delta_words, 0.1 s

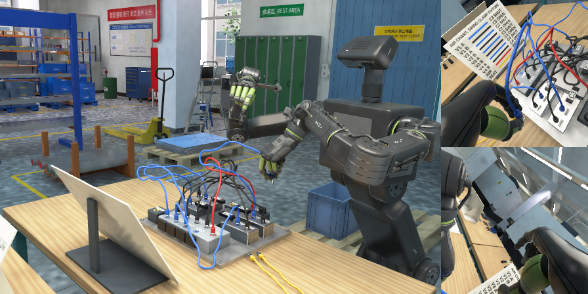R 74 177 1208, -23 80 -56, 2 -57 -82, 46, tips 15 5 124, 15 88 125, 6 43 75, -10 40 66, -21 39 60. L 172 364 1201, 6 97 21, 95 -12 29, 7, tips 15 -37 124, 23 -60 125, 6 -57 123, -10 -43 56, -22 -42 51. Base. Camera 612, 1 23 97, 100 -3 0

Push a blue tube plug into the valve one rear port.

R left 8 up 26 away 30 tipaway 3 ccw 2 tipright 1 open 1t500499501i500501500m500500500r500501500l500500500 L right 0 close 7t502491497i499508497m500502499r500500500l500500500 B500500500
